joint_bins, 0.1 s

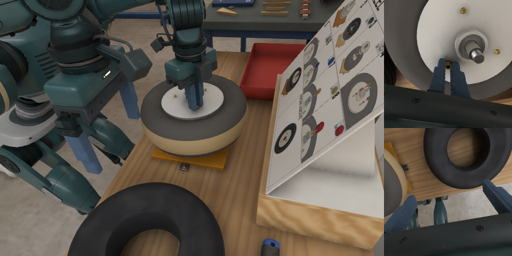R joints 139 48 -124 91 -60 96 -146, 457 -297 266, 1 -1 -100, 0 -100 1, 110. L joints 104 0 -94 64 -75 92 -145, 501 -53 157, 0 0 -100, 48 87 0, 10. Torso joints 260. Base. Camera 685 -541 529, -29 70 -65, 95 30 -10

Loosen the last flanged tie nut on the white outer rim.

128 128 128 128 128 128 128 255 129 128 127 128 129 127 149 0 128 128 128 128
